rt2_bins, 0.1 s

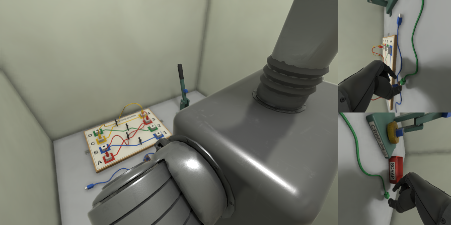R 288 -457 36, -22 -65 -73, 95 -32 0, 12, tips 15 28 124, 15 66 125, 6 44 74, -10 40 66, -21 39 60. L 330 -7 35, 33 59 -73, -87 49 0, 12, tips 15 -28 125, 15 -66 126, 7 -44 74, -10 -40 67, -22 -39 60. Base. Camera -55 244 674, 60 -50 -63, -63 -78 1

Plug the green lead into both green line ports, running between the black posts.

0 127 127 124 128 128 128 223 128 128 128 128 128 128 128 128 128 128 128 128 128 128 128 128 128 124 128 128 128 223 128 128 128 128 128 128 128 128 128 128 128 128 128 128 128 128 128 128
